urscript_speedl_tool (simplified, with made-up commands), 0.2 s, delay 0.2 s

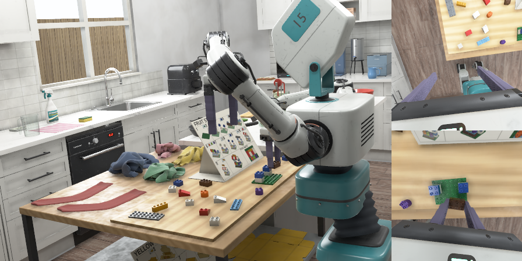R 296 574 1949, 0 100 1, 67 -1 74, 46. L 65 287 1426, 0 100 0, 53 0 85, 128. Base. Camera 657, -2 20 98, 100 8 0

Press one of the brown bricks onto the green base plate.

right: speedl(in_tool([-0.007, -0.062, 0.066, -0.03, 0.00, -0.35]), a=5)
right: rq_move(185)
left: speedl(in_tool([0.000, 0.000, 0.000, 0.00, 0.00, 0.00]), a=5)
left: rq_move(0)
set_base([0.000, 0.000, 0.00])
